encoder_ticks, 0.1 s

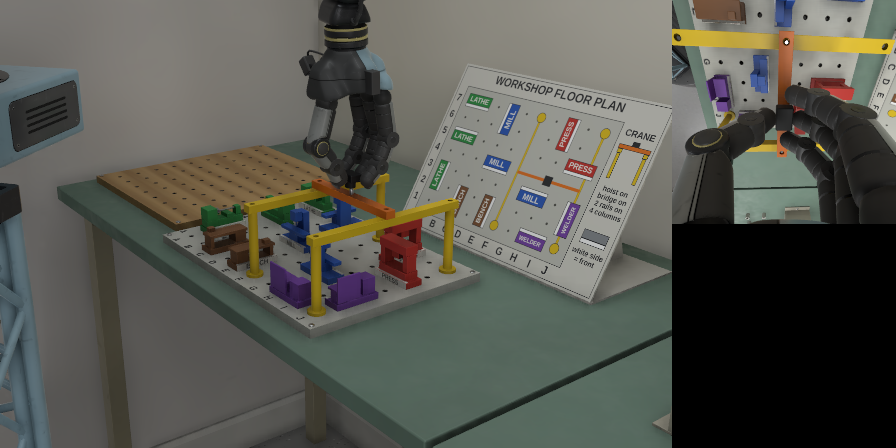R joints 54 30 1 126 1 21 -16, 381 -414 163, 4 -2 -100, 78 -62 5, 17, tips 0 -21 176, 30 9 177, 0 19 178, -30 6 177. Torso joints 609. Camera -813 -743 539, 90 26 -35, 28 -96 0
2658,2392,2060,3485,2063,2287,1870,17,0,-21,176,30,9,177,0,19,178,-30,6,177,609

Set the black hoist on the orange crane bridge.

2659,2400,2061,3485,2063,2278,1868,2,0,-19,175,30,10,177,0,16,177,-30,6,177,609
